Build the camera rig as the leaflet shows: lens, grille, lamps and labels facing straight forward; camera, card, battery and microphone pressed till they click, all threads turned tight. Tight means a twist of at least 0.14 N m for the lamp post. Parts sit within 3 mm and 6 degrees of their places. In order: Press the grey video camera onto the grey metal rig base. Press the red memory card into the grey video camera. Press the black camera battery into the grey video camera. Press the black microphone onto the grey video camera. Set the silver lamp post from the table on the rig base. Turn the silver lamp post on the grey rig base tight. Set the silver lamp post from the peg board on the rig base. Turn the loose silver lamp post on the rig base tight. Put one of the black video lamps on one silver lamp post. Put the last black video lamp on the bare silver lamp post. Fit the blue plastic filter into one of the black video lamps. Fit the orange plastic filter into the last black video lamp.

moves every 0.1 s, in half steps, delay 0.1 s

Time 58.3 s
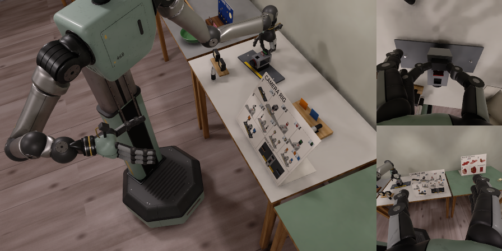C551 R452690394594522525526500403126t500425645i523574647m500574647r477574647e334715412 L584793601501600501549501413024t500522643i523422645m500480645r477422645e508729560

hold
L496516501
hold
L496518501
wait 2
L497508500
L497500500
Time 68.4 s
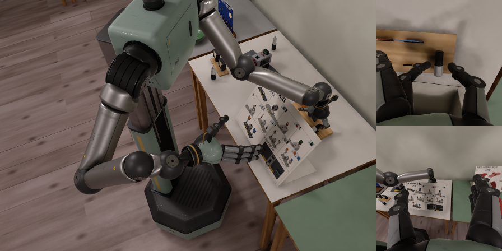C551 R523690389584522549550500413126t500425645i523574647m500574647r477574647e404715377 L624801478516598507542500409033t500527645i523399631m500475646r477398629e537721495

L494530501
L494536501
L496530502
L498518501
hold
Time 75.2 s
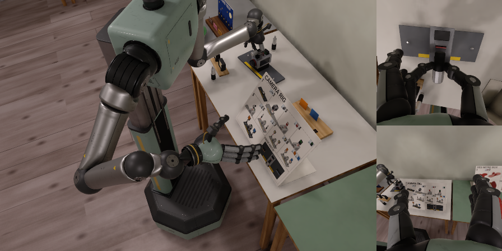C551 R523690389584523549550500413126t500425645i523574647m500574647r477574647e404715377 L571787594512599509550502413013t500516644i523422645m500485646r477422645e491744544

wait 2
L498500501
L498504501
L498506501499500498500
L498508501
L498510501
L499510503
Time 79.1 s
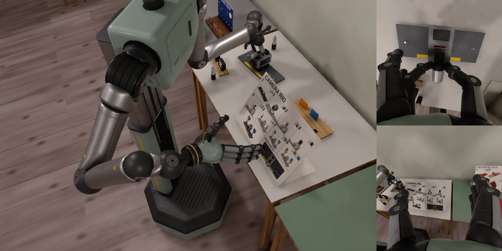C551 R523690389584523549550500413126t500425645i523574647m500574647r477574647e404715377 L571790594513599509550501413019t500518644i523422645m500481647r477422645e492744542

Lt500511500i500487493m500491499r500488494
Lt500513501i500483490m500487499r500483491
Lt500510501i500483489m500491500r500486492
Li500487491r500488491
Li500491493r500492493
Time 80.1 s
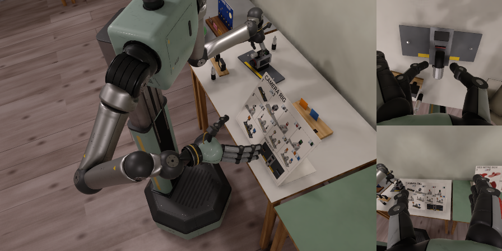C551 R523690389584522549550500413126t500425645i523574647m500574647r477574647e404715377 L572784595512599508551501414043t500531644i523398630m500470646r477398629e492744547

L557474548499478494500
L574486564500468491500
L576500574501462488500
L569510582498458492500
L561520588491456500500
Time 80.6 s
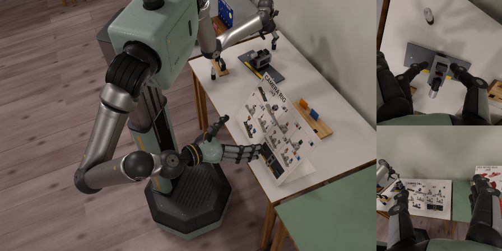C551 R523690389584523549550500413126t500425645i523574647m500574647r477574647e404715377 L591782613516598512575496434043t500531644i523398629m500470646r477398629e514740555

L550522589486458509500
L542518586483464515500
L535516581484468517500e592424571
L524520557488476512500e566436553
L512522534495486507500
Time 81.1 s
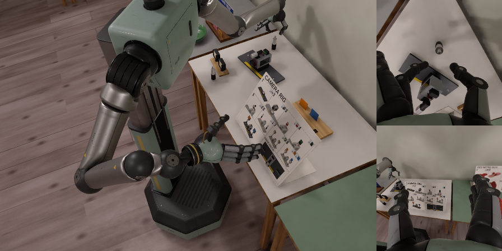C551 R524690390584523549550500413126t500425645i523574647m500574647r477574647e404715377 L602788634501600500592499461043t500531644i523398629m500470646r477398629e540722571

L504512513499494503500
hold
hold
hold
hold
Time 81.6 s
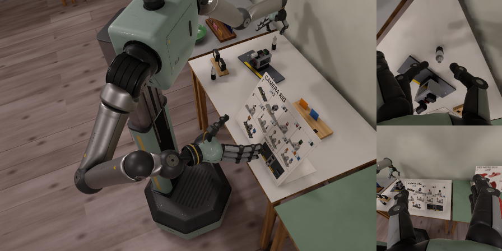C551 R523690390584523549550500413126t500425645i523574647m500574647r477574647e404715377 L602789636500600500593500464043t500531644i523398629m500470646r477398629e543719573

hold
L497500499
hold
L496498497
hold
hold
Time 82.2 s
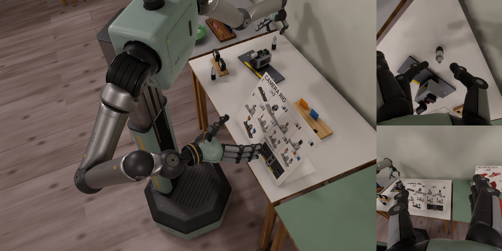C551 R523690390584523549550500413126t500425645i523574647m500574647r477574647e404715377 L602789635500600500593500464043t500531644i523398629m500470646r477398629e543719573

L497500499
L496516497
L496532493
L496542493501500497500
L498542496
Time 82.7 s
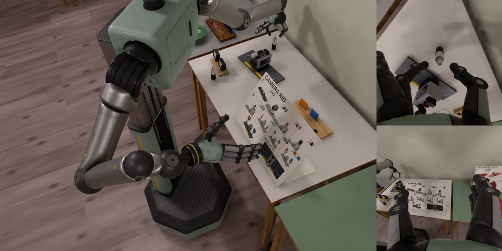C551 R523690390584523549550500413126t500425645i523574647m500574647r477574647e404715377 L602796634500600500593500464043t500531644i523398629m500470646r477398629e543719571

L497536499
L498528501
L498516501
L497504499
hold
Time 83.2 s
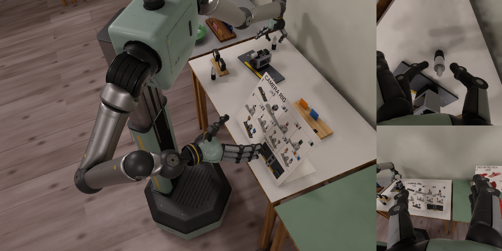C551 R523690390584523549550500413126t500425645i523574647m500574647r477574647e404715377 L602803634500600500593500464043t500531644i523398629m500470646r477398629e545718572

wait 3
Lt500497500m500503500
Lt500494500m500506500
Lt500491500m500509500
Lt500489500m500511500
Lt500489500m500511500
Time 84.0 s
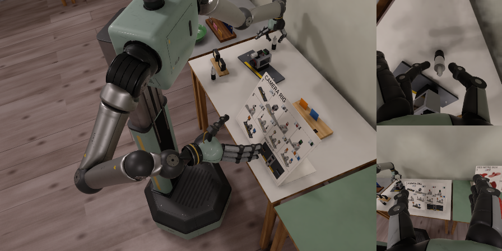C551 R523690390584523549550500413126t500425645i523574647m500574647r477574647e404715377 L602803634500600500593500464034t500527644i523398629m500475646r477398629e545718572

Lt500489500m500510500
Lt500493498i500502501m500511496r500502501
Lt500483492i500505504m500527486r500504504
Lt500473485i500506505m500542472r500506505
Lt500471483i500506505m500542471r500506505
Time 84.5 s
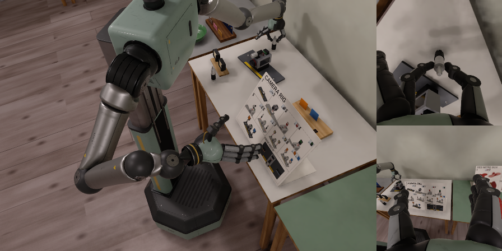C551 R523690390584523549550500413126t500425645i523574647m500574647r477574647e404715377 L602803634500600500593500464015t500518644i523401632m500484646r477400631e545718572

L498490501t500470484i500506505m500543471r500506505
L498480501t500476488i500507505m500538478r500506505
L497468499t500482492i500507504m500531484r500507505
L497460499t500488495i500507504m500522490r500507505
L497458499t500486495i500507504m500525489r500504503
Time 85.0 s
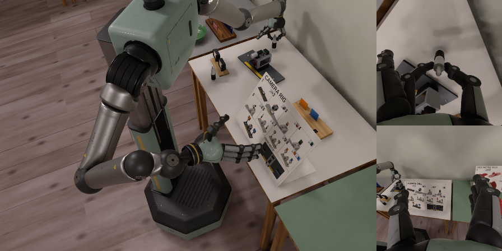C551 R523690390584523549550500413126t500425645i523574647m500574647r477574647e404715377 L602799634501600500593500464014t500517644i523410638m500484646r477408638e544719571

L497460499t500482492i500507504m500529485r500503502
L497472499t500479490i500507504m500533482r500501500
L498486501t500476488i500507503m500537478r500499499
Lt500473486m500540475
Lt500470484m500543471
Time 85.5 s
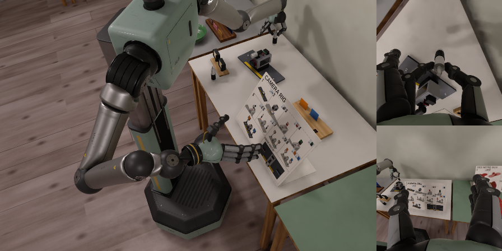C551 R523690390584523549550500413126t500425645i523574647m500574647r477574647e404715377 L602791634501600500593500464014t500517644i523421644m500485646r477415643e542720571

hold
L487492495500496500500t500471484
L467486487503488496500m500543470
L442486477507478492500
L419486471511464486500
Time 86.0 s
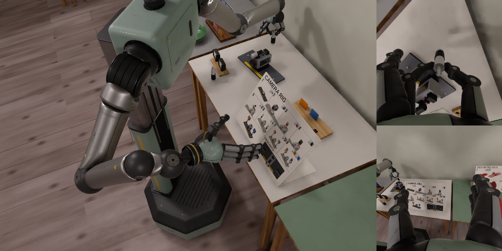C551 R524690390584523549550500413126t500425645i523574647m500574647r477574647e404715377 L598790633502600502595498470014t500517644i523423645m500485646r477415643e539724570

L405488470509454487500
L401494475502450495500
L405500479493450504500
L410504484486452511500e425506532
L423508488484462512500
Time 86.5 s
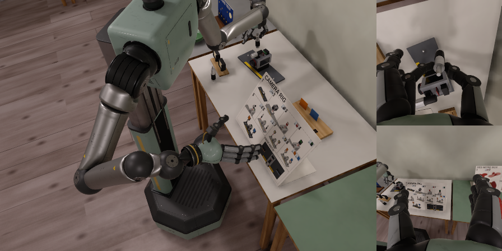C551 R523690389584523549550500413126t500425645i523574647m500574647r477574647e404715377 L573788625505600506599494512014t500517644i523423645m500485646r477415643e515737563

L443514492489474510500
L466512494494484505500
L485506496
L496500500
hold
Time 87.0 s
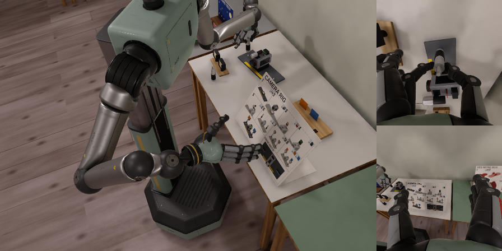C551 R523690390584523549550500413126t500425645i523574647m500574647r477574647e404715377 L563791623499600500595501530014t500517644i523423645m500485646r477415643e506738566

hold
hold
L500510500501500502500
L503520501
L503522501501500502500
L503518501502500504500
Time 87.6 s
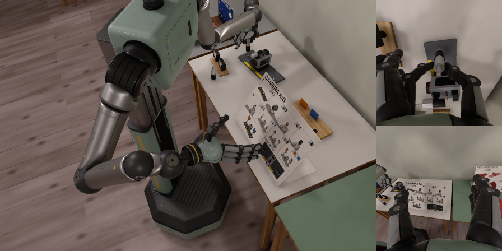C551 R523690390584523549550500413126t500425645i523574647m500574647r477574647e404715377 L563793624498600500595502530014t500517644i523423645m500485646r477415643e508738565

L500512500
hold
hold
hold
hold
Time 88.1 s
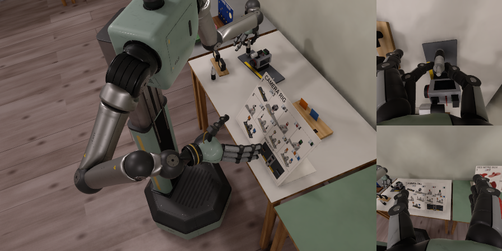C551 R523690390584523549550500413126t500425645i523574647m500574647r477574647e404715377 L564796624496600501595503530014t500517644i523423645m500485646r477415643e509738564

L498500501499500498500
L498502501498500496500
L498504501
L498506501
L498506501
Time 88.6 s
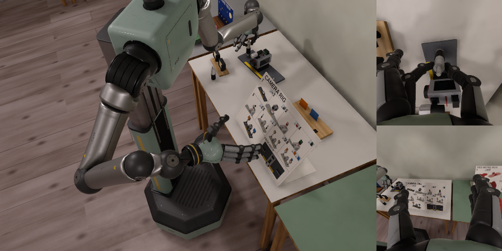C551 R523690390584523549550500413126t500425645i523574647m500574647r477574647e404715377 L564797624498600500595502530014t500517644i523423645m500485646r477415643e511738562

L498506501
L498506501
L498506501
L496506502
L496508502
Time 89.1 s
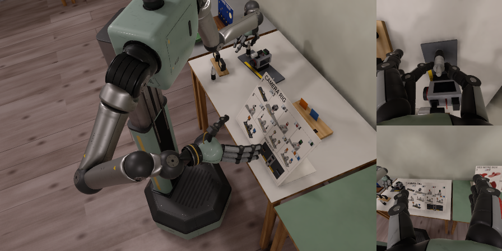C551 R523690389584523549550500413126t500425645i523574647m500574647r477574647e404715377 L564799623498600500595502530014t500516644i523423645m500485646r477415643e512738561

L496506502
L498504501
hold
hold
hold
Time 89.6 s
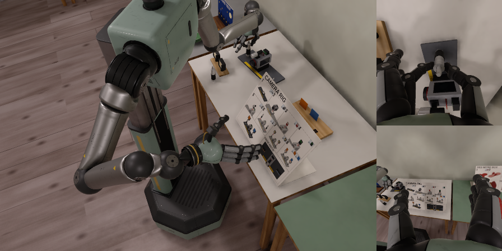C551 R523690389584523549550500413126t500425645i523574647m500574647r477574647e404715377 L564799623498600500595502530014t500516644i523423645m500485646r477415643e512738562

L495500503500532500500t500473486m500541474
L494498505500566500500t500478490m500535481
L495498507500590500500t500481491m500530484
L496498506500604500500t500484493m500527487
L496498506500612500500t500485494m500524489
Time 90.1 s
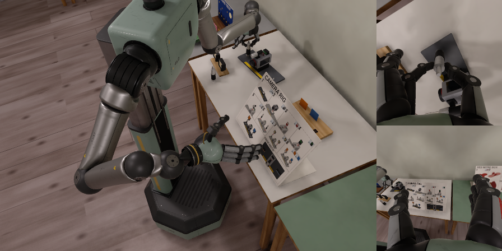C551 R523690389584523549550500413126t500425645i523574647m500574647r477574647e404715377 L563799624498600501595502469015t500517644i523423645m500484646r477415643e509740559

L498498505502614499500t500486495m500522490
L501500506502612499500t500487495m500521491
L501500506500614500500m500519492
L502500504500614500500t500488495m500518492
L502500504499614498500t500488496m500518493
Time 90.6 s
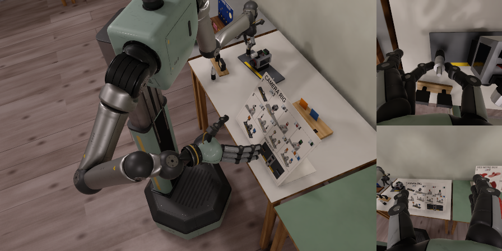C551 R523690389584522549550500413126t500425645i523574647m500574647r477574647e404715376 L563799624499600502520502402015t500518644i523423645m500484646r477415643e507741554

L502500504499614498500t500489496m500517493
L504500503500616500500
L504500500502612499500
L502500499500614500500t500489496m500516493
L502500499500614500500
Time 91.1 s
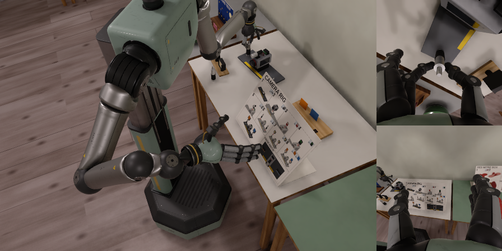C551 R523690390584523549550500413126t500425645i523574647m500574647r477574647e404715377 L563799625502600501425502434016t500518644i523423645m500484646r477415643e508742552

L504500498500616500500
L503500496500614500500
L500500496500606500500
L500500496500564500500
L500500496498524501500
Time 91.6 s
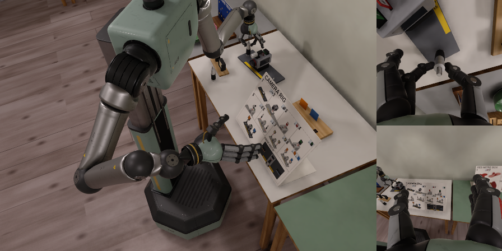C551 R523690390584523549550500413126t500425645i523574647m500574647r477574647e404715377 L564799625502600500402502520016t500518644i523423645m500484646r477415643e511741554

hold
hold
L498500496500494500500t500491497m500513495r500497498
L496500497500490500500t500497499m500504499r500499499
L496500495500486500500t500501500m500499500r500499500
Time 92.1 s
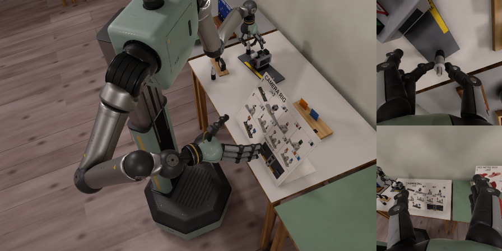C551 R523690390584523549550500413126t500425645i523574647m500574647r477574647e404715377 L563799625502600499402502519016t500518644i523423645m500484646r477416643e511741554

L496500495500484500500
L496500497500484500500t500501500r500498499
L497500499500482500500t500501500m500500499
L498500501499478498500t500503500i500497499m500497500r500497498
L498500501499468498500t500504500r500498499
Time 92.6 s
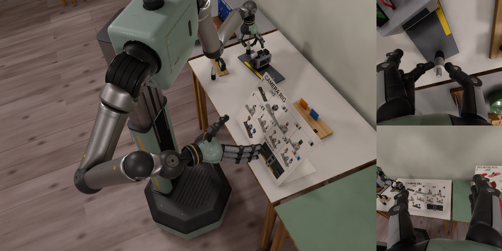C551 R523690389584523549550500413126t500425645i523574647m500574647r477574647e404715377 L563799624502600499400502504020t500520645i523423645m500482646r477415643e511741553

L498498501500438500500t500502500m500497500
L499498503500406500500t500501500i500489494r500493495
L499498503500390500500t500501500i500486492m500499500r500490493
L498500501500386500500i500486492r500487490
L497500499500386500500i500488491r500489491
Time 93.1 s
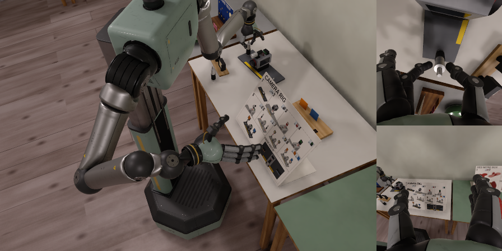C551 R523690390584523549550500413126t500425645i523574647m500574647r477574647e404715377 L563799624502600501432502427027t500523645i523407637m500479646r477405636e508742552

L497500499499388498500i500491493r500495496
L496498502499388498500i500496496r500496497
L498498501500390500500i500496496r500496496
L498500501500388500500i500496496r500496496
L498500501500388500500i500498498
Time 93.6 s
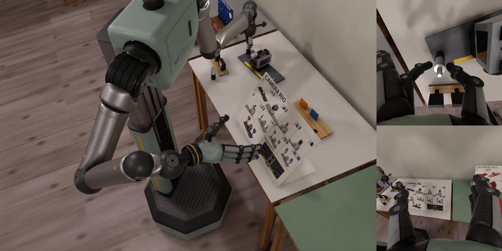C551 R523690390584523549550500413126t500425645i523574647m500574647r477574647e404715377 L563799624500600502522502402027t500524645i523402633m500479646r477401632e507741553

L498498501500390500500
L498498501500388500500
L498500501500388500500i500498498
L498500501500388500500i500497497e511494517
L500498500500386500500
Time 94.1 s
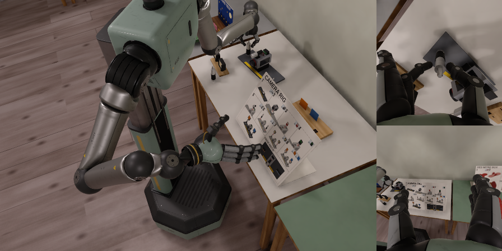C551 R523690390584523549550500413126t500425645i523574647m500574647r477574647e404715377 L563799624498600501598502481027t500524645i523405635m500479646r477401633e510740559

L498498501500388500500
L497500499500390500500i500495496
L497500499498388501500e517490516
L500498500499390498500e511494508
L500498500499394498500i500496496e507498505
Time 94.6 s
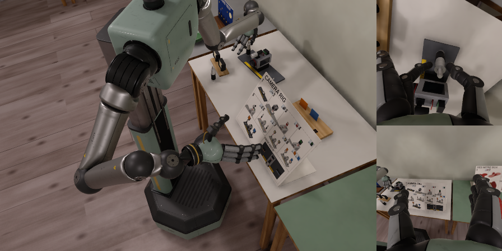C551 R523690390584523549550500413126t500425645i523574647m500574647r477574647e404715377 L563799624499600499563502577027t500524645i523401632m500479646r477401633e514737563

L498500501500436500500i500496497
hold
L498498501500498500500
hold
Lt500499500m500501500
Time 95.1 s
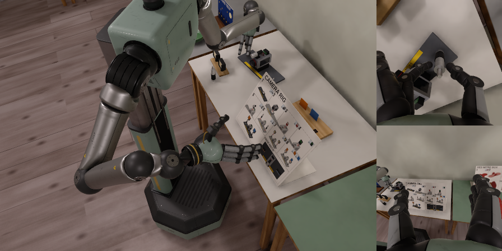C551 R523690390584523549550500413126t500425645i523574647m500574647r477574647e404715376 L563799624499600498539502592027t500524645i523398629m500479646r477401633e514737564

L498498501498506501500t500495500m500504500
L500498500498512501500
L500498500500520500500m500504500
L498498501500532500500t500493498i500502501m500510497r500497497
L498498501500564500500t500484493i500506505m500525489r500499500
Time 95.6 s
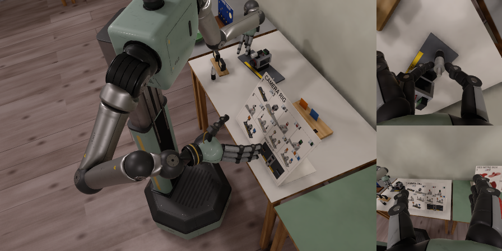C551 R523690390584523549550500413126t500425645i523574647m500574647r477574647e404715376 L564799624498600498553503585019t500519645i523398630m500483646r477402633e514737564

L498498501499596498500t500476488i500506505m500535480r500503502
L496498500499614498500t500479490i500506505m500532482r500505504
L496498502500616500500t500480491i500506505m500530484r500506505
L496498502502614499500t500481492i500507505m500529486r500507505
L496498502501616497500i500507504m500528486
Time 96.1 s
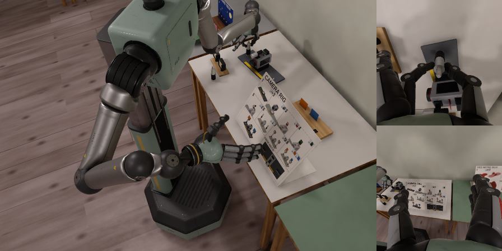C551 R523690390584523549550500413126t500425645i523574647m500574647r477574647e404715376 L563799624497600500600503499015t500518644i523407637m500485646r477408638e509740559

L498498501499614498500t500482493i500507504m500527487
L498498501500614500500i500507504m500526487r500504503
L499498503500616500500t500483493i500507504m500525488r500505503
L499498503499614498500t500484494i500507504m500524489r500503502
L498498501499614498500t500485494i500506503m500523490r500500499
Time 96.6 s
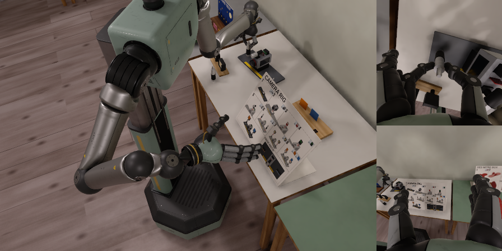C551 R523690390584523549550500413126t500425645i523574647m500574647r477574647e404715376 L563799624499600501546502411015t500518644i523418643m500485646r477415642e507742554

L498498501502616499500i500505502m500522490r500500499
L499498503500614500500t500486494r500501501
L498498501499616498500t500486495m500521491r500505503
L498498501499614498500t500487495m500520491
L498498501500616500500r500500499
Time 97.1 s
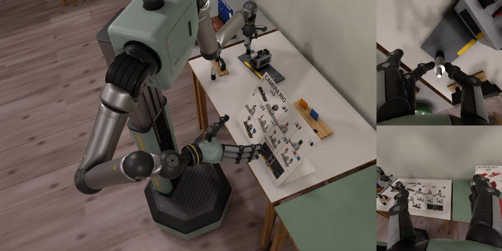C551 R523690390584523549550500413126t500425645i523574647m500574647r477574647e404715376 L563799624502600501442502419016t500518644i523423645m500484646r477418644e508742552

L498498501500616500500m500519492r500499499
L498498501500616500500r500501500e520492515
L497498499500614500500r500504502
L497498499498606501500
L497498499498568501500
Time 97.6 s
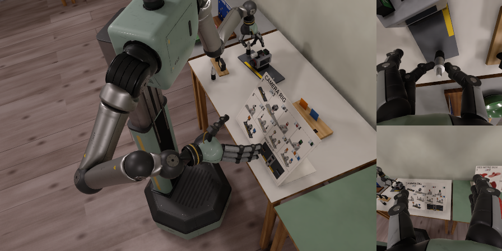C551 R523690390584523549550500413126t500425645i523574647m500574647r477574647e404715376 L563799624502600499401502513016t500518644i523423645m500484646r477420644e513740555

Lt500488496m500518493r500502501
Lt500489496
L497498499500500500500m500517493
Lt500492497m500513495
L497498499500494500500t500497499m500505498
L497498499500488500500t500501500m500499500r500499500
